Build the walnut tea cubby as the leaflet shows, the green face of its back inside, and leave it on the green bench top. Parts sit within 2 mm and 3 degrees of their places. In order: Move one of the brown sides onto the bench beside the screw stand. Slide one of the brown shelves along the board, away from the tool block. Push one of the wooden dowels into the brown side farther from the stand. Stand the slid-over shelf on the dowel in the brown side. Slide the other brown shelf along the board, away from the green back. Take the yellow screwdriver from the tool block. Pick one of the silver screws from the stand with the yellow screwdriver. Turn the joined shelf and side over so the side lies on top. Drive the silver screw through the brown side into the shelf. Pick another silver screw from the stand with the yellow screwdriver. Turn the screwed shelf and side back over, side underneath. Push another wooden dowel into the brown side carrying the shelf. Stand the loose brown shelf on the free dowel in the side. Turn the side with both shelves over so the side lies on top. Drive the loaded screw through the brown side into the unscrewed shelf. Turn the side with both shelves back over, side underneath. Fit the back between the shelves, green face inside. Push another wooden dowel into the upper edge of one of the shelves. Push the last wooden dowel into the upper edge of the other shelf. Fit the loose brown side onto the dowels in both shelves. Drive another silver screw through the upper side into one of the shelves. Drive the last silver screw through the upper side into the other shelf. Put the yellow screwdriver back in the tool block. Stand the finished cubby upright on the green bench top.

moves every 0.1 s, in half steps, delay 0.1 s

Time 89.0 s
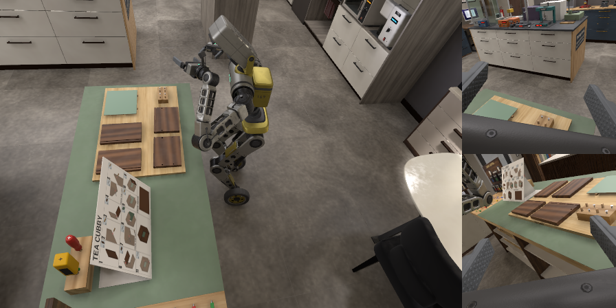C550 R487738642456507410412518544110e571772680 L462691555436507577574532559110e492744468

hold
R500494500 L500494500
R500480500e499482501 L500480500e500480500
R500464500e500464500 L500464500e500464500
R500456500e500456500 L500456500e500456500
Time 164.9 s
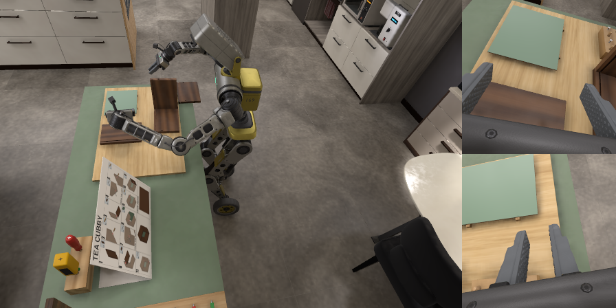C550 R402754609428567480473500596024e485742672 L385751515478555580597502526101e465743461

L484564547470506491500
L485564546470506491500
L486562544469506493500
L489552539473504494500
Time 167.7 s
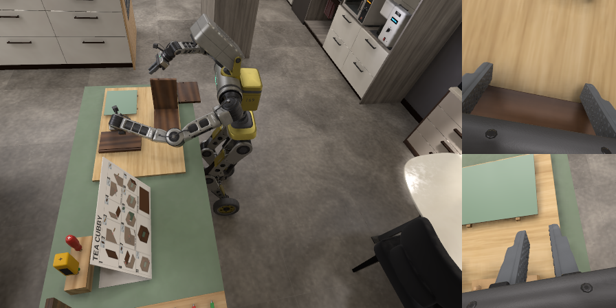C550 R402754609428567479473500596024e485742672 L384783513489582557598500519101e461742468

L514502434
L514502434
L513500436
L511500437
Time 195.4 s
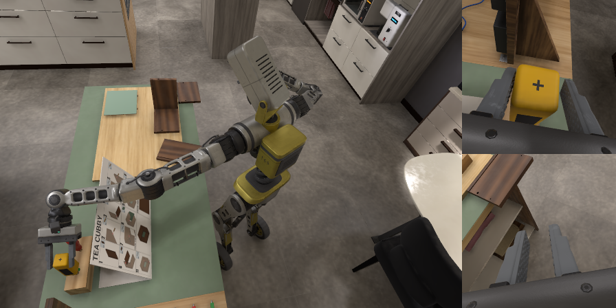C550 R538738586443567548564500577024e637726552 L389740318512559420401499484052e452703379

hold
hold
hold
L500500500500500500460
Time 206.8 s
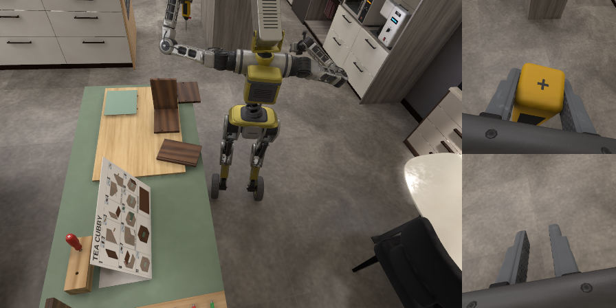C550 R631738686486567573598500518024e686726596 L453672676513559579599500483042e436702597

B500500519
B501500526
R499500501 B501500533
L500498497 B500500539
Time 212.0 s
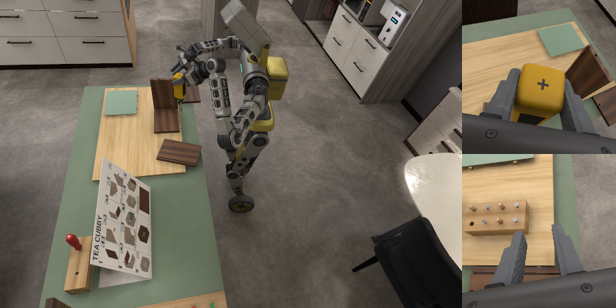C550 R434759620431567473464500593030e527732681 L460682500425559530537500593042e521704439

L513518604500516500500
L512518606500516500500
L509516606500514500500
L508514604500512500500
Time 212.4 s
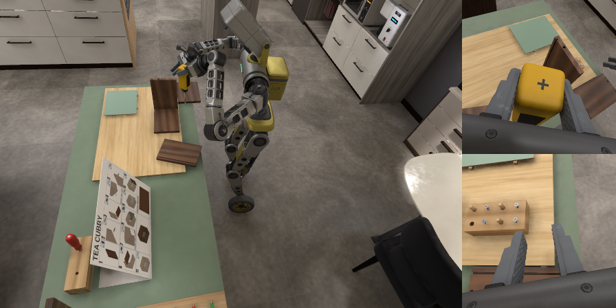C550 R434759620431567473464500593030e527732681 L463686523429559538547500588042e507704448

L503514603500510500500
L496514602500508500500
L490512602
L485510603501504501500
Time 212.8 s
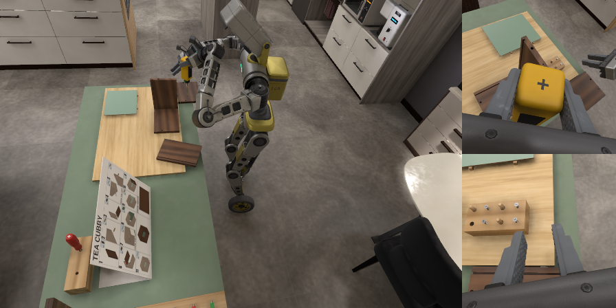C550 R434759620431567473464500593030e527732681 L462690545432560542553500585042e493701463

L482508603
L479508600
L478508599
L475508599
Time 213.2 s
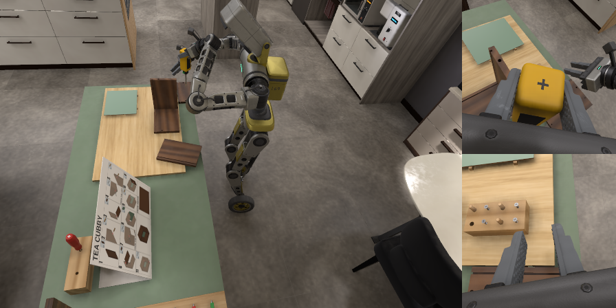C550 R434759620431567473464500593030e527732681 L458692568432559544554500584042e483697481

L465514595
L454520588
L443526578500502500500
L434530570
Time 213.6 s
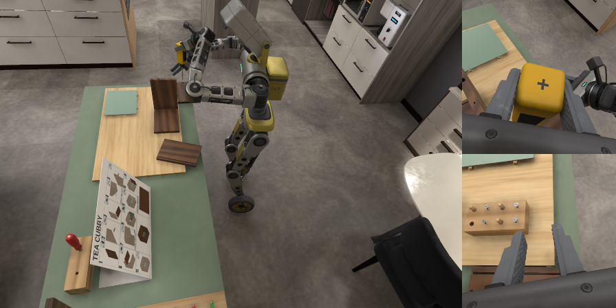C550 R434759620431567473464500593030e527732681 L450696588432559544554500584042e480696499

L423536557500504500500
L417540546
L414544541501504501500
L415548536501504501500
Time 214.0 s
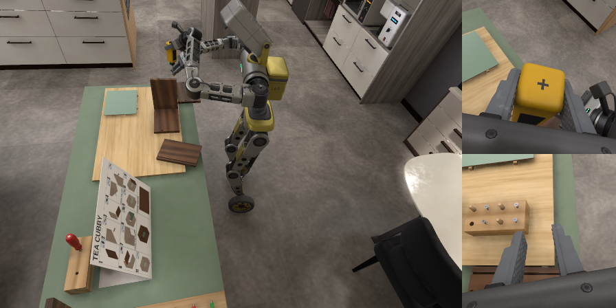C550 R434759620431567473464500593030e527732681 L434704601434560545557501582042e479699509

L430562526
L450576516500502500500
L472574507
L490560499
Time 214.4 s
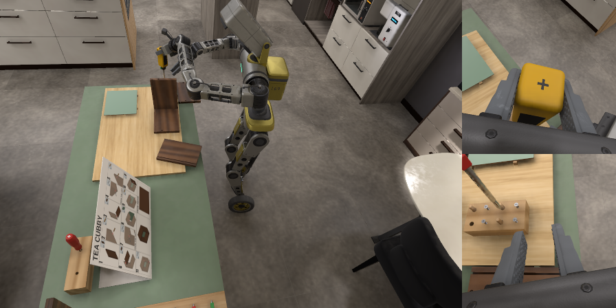C550 R434759620431567473464500593030e527732681 L421721607434559547559501581042e480707516

L498532496
hold
hold
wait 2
L500498497
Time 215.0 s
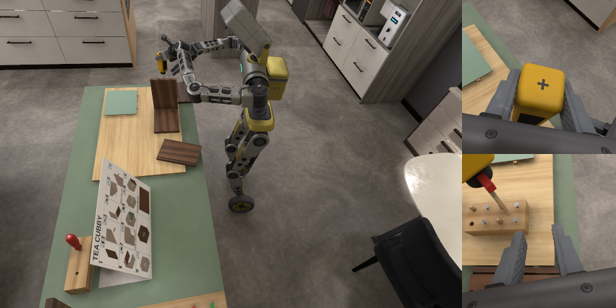C550 R434759620431567473464500593030e527732681 L420725607434559547558501581042e480709515

L498498496
hold
hold
hold
L501504501
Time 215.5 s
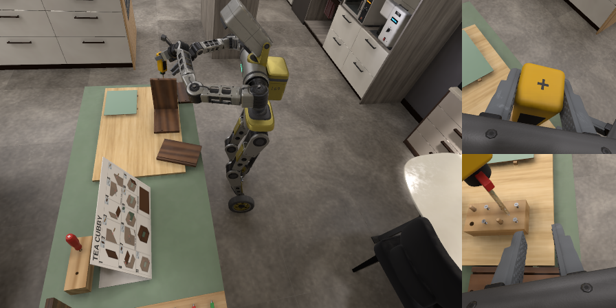C550 R434759620431567473464500593030e527732681 L420725606434559547558501581042e480710515

L501510501
L501514501503500500500
L501512501
L501506501
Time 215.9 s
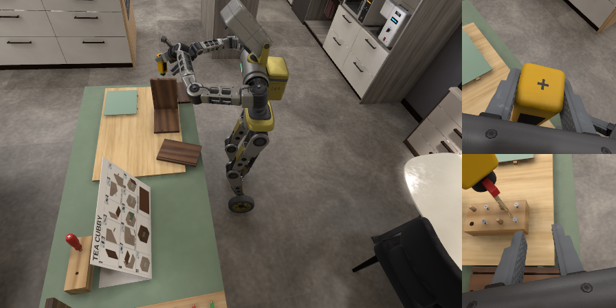C550 R434759620431567473464500593030e527732681 L420727606434559547558500581042e480711514

hold
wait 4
L501498501
hold
hold
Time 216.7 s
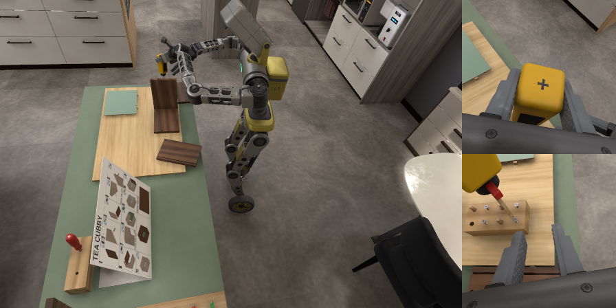C550 R434759620431567473464500593030e527732681 L420728607434559547558500581042e480712515

L501498499
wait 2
L500500500
L499504499
L500506497
L500508497
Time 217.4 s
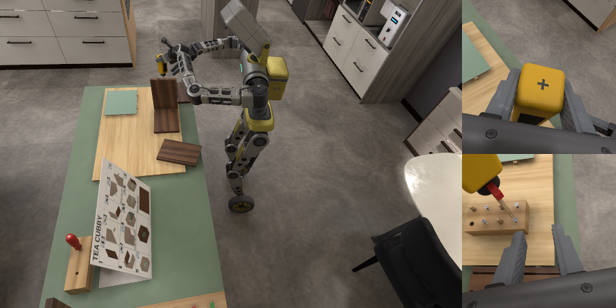C550 R434759620431567473464500593030e527732681 L420728607434559548558500581042e480712514

L501510499
R500500500 L500512500
L500514500
hold
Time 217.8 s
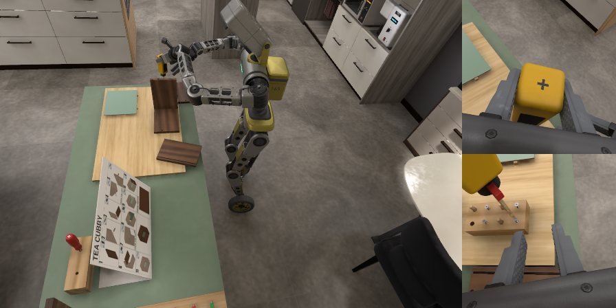C550 R434759620431567473464500593030e527732681 L420729606434558548558500581042e481712514

hold
hold
hold
hold
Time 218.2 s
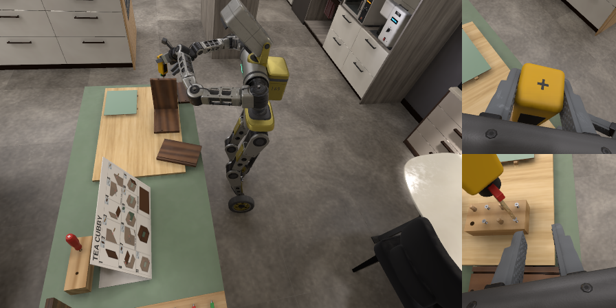C550 R434759620431567473464500593030e527732681 L421729606434558548558500581042e481712514

hold
hold
hold
hold
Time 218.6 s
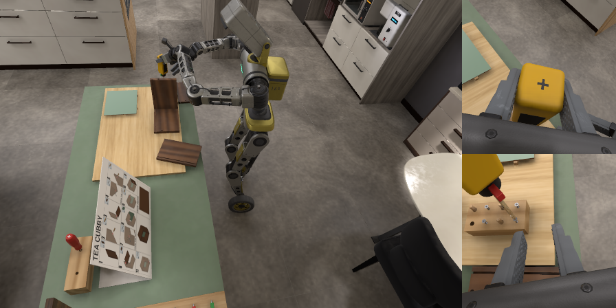C550 R434759620431567473464500593030e527732681 L420729607434558548558500581042e481713514

L499510499
hold
hold
hold
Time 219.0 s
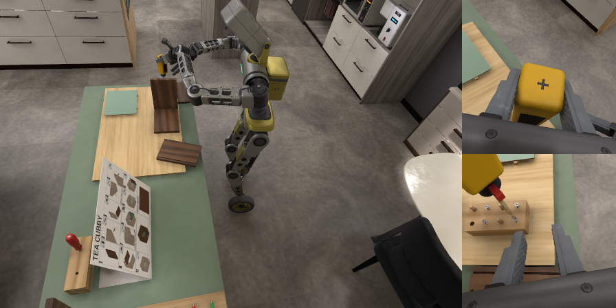C550 R434759620431567473464500593030e527732681 L420729606434558548558500581042e481713514

hold
hold
hold
hold
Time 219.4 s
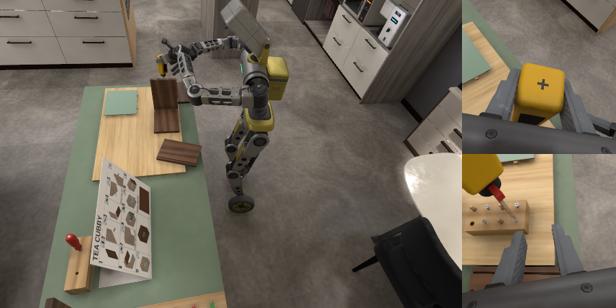C550 R434759620431567473464500593030e527732681 L420729606434558548558500581042e481713514

hold
hold
hold
hold
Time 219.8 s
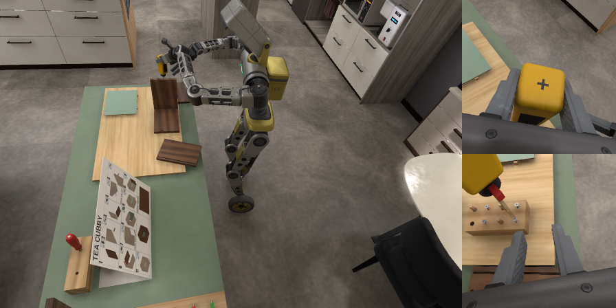C550 R434759620431567473464500593030e527732681 L420729606434558548558500581042e481712514

L499496501
L499482501
L500468500
L503462500
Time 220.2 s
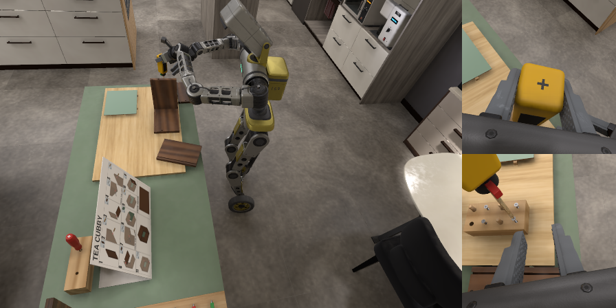C550 R434759620431567473464500593030e527732681 L420727607435559547558500581042e480711514

L503462500
L500466500
L500478500
hold
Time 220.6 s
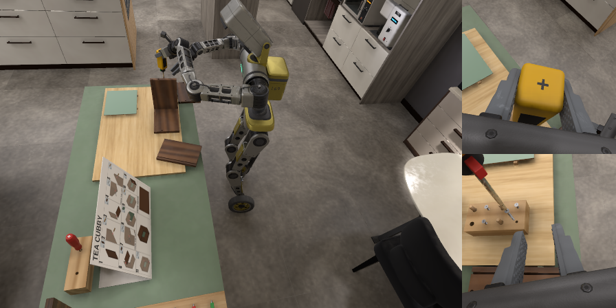C550 R434759620431567473464500593030e527732681 L420720606435559547558500581042e480707515

L500498500
hold
L503496497
L519484491
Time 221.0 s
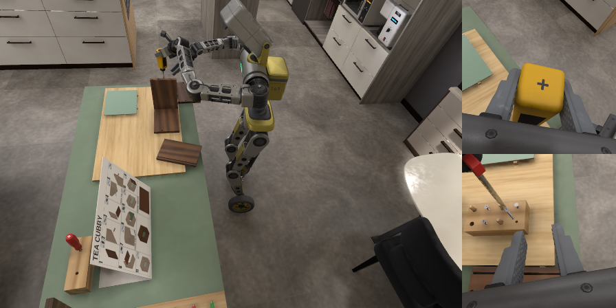C550 R434759620431567473464500593030e527732681 L420719606434559547558500581042e480707515

L537468483500498500500
L558452472499496501500
L572440466499496501500
L579436461500496500500
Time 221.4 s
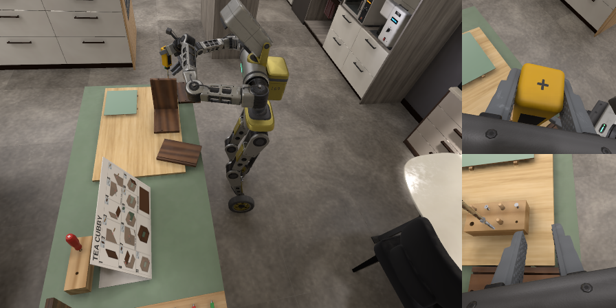C550 R434759620431567473464500593030e527732681 L432710601433559546557500582042e479703509

L579436458
L576442450500496500500
L569446439
L560454425
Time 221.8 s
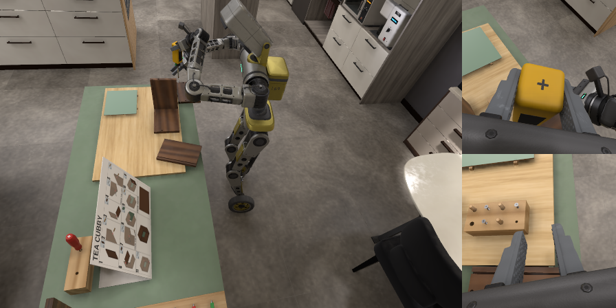C550 R434759620431567473464500593030e527732681 L446699592432558544555500584042e479699504

L550464413500498500500
L540474403
L531482398
L526486394
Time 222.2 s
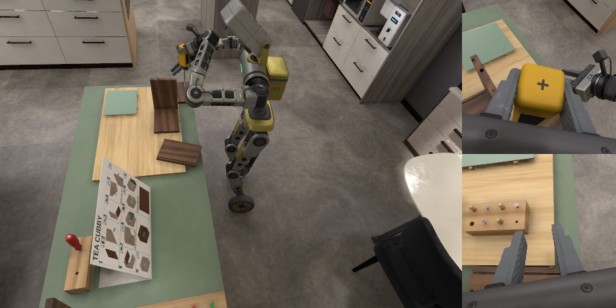C550 R434759620431567473464500593030e527732681 L458691570432558544554500584042e482696486

L522490393
L519492393e537526412
L518492394500504500500
L509496395500510500500
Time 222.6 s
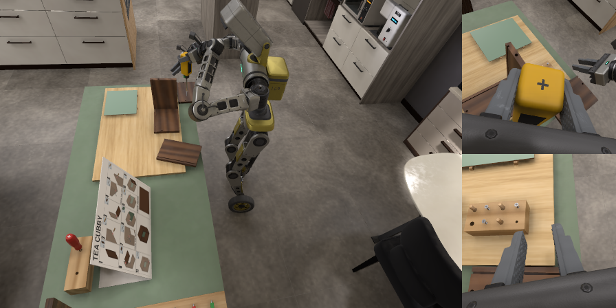C550 R434759620431567473464500593030e527732681 L462690550432558544555500584042e488700471

L501500395501518501500
L491504397503524503500
L483508400504530504500
L477514403504530504500
